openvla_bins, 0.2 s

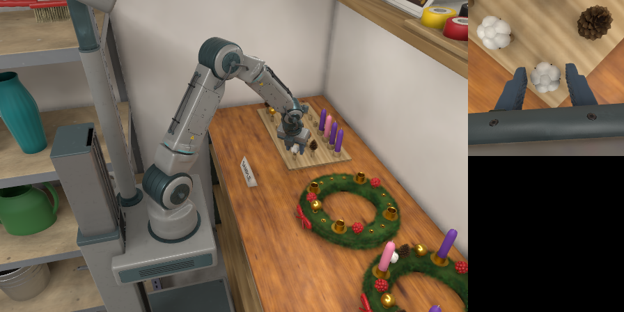R 234 -27 1410, 20 56 80, 85 30 -42, 45. Base. Camera 909, -2 -79 -61

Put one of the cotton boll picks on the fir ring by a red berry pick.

128 128 128 128 128 128 65 128 128 128
